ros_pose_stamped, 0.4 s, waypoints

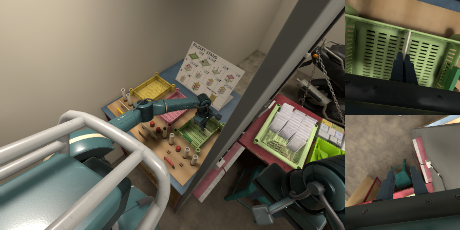R 359 -162 471, 0 0 -100, 0 100 0, 32. L 609 198 75, 4 -24 -97, -99 -15 0, 2. Base. Camera 140 -69 897, 37 44 -82, 81 -59 5
right_pose: {position: {x: 0.3592, y: -0.1618, z: 0.4711}, orientation: {x: 0.000, y: -1.000, z: 0.000, w: 0.002}}
right_gripper: {position: 0.0317}
left_pose: {position: {x: 0.6088, y: 0.1980, z: 0.0746}, orientation: {x: 0.751, y: -0.648, z: 0.094, w: 0.081}}
left_gripper: {position: 0.0020}
base: {forward: 0.0000, left: 0.0000, turn_left: 0.000}

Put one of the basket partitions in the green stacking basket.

right_pose: {position: {x: 0.3590, y: -0.1618, z: 0.4711}, orientation: {x: 0.000, y: -1.000, z: 0.000, w: 0.002}}
left_pose: {position: {x: 0.6087, y: 0.1981, z: 0.0634}, orientation: {x: 0.751, y: -0.648, z: 0.094, w: 0.081}}
left_gripper: {position: 0.0004}
base: {forward: -0.0002, left: 0.0000, turn_left: 0.000}
